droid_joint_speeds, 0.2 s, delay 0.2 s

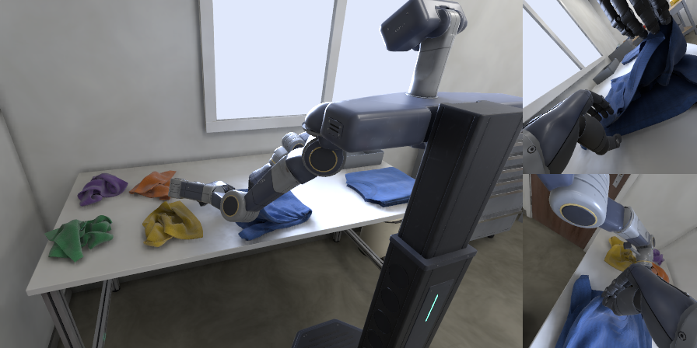R joints -18 80 -94 72 74 -45 11, 345 282 930, 0 2 -100, 13 99 2, 0, tips 14 40 125, 22 49 125, 4 50 127, -12 47 122, -28 49 109. L joints 53 50 -38 32 92 -98 -109, 504 360 835, 16 -45 -88, -28 83 -48, 41, tips 15 -19 124, 21 -74 125, 4 -75 125, -13 -75 122, -27 -77 109. Torso joints 602. Base. Camera -480 598 1491, 83 -32 -46, -34 -94 4

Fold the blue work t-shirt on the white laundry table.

[0.00, 0.00, 0.00, 0.00, 0.00, 0.00, 0.00, 1.00, 0.000, 0.000, 0.000, 0.000, 0.000, 0.000, 0.000, 0.000, 0.000, 0.000, 0.000, 0.000, 0.000, 0.000, 0.000, -0.07, -0.04, 0.00, 0.06, -0.01, 0.03, 0.03, 0.58, 0.000, 0.000, 0.000, 0.000, 0.000, 0.000, 0.000, 0.000, 0.000, 0.000, 0.000, 0.000, 0.000, 0.000, 0.000, 0.000, 0.000, 0.000, 0.00]
